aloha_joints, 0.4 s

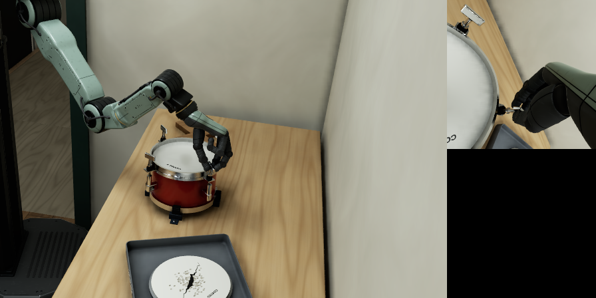R joints 46 46 86 17 -91 -53, 631 -482 999, 6 -38 -92, 99 12 2, 3, tips 19 45 148, 31 64 150, 8 71 149, -14 51 67. Torso joints 559. Base. Camera 465 -1890 1848, 12 86 -49, 99 -9 9
[0.798, 0.795, 1.508, 0.305, -1.596, -0.928, 0.03, 0.019, 0.045, 0.148, 0.031, 0.064, 0.150, 0.008, 0.071, 0.149, -0.014, 0.051, 0.067, 0.559, 0.000, 0.000, 0.000]

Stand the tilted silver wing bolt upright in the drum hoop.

[0.803, 0.842, 1.469, 0.334, -1.716, -0.873, 0.00, 0.022, 0.056, 0.145, 0.029, 0.057, 0.148, 0.008, 0.068, 0.148, -0.014, 0.051, 0.067, 0.559, 0.000, 0.000, 0.000]
